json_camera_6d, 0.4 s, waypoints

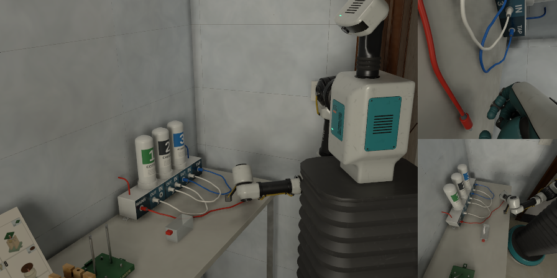R 176 221 1752, 60 53 60, -56 -25 79, 8, tips 17 30 107, 18 64 108, 6 44 74, -10 40 66, -22 39 59. Base. Camera 1646, -4 -94 -33
{"arm": {"position": [0.176, 0.221, 1.752], "rotation": [-0.569, 0.810, -0.142, -0.559, -0.254, 0.789], "gripper": 0.008, "thumb": [0.017, 0.030, 0.107], "index": [0.018, 0.064, 0.108], "middle": [0.006, 0.044, 0.074], "ring": [-0.010, 0.040, 0.066], "little": [-0.022, 0.039, 0.059]}, "base": [0.000, 0.000, 0.000]}

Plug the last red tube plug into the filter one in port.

{"arm": {"position": [0.177, 0.258, 1.764], "rotation": [-0.563, 0.812, -0.156, -0.574, -0.248, 0.780], "gripper": 0.009, "thumb": [0.017, 0.030, 0.107], "index": [0.018, 0.064, 0.107], "middle": [0.006, 0.044, 0.074], "ring": [-0.010, 0.040, 0.066], "little": [-0.022, 0.039, 0.060]}, "base": [0.000, 0.000, 0.000]}
